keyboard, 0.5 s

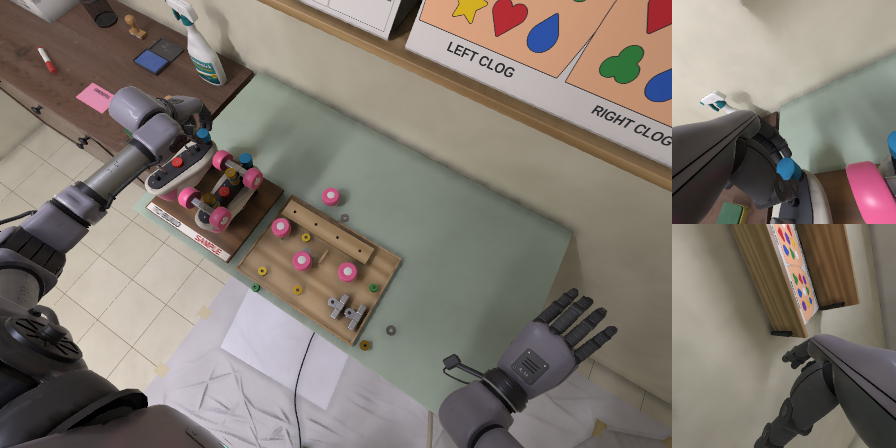R 368 570 44, 82 44 37, 18 -80 57, 96, tips 15 -12 123, 26 105 124, 5 106 125, -16 106 122, -40 102 103. L -340 702 522, 1 100 -1, -19 0 -98, 28, tips 15 -24 124, 22 -67 125, 5 -67 126, -12 -43 56, -28 -40 51. Base. Head 33 69. Camera 869, 0 93 36, 100 0 0

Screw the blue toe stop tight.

L> a2 w2 q52 z8 thumb 0 1 0 index 1 -5 0 middle 0 -7 0 ring 0 2 9 little 0 2 7
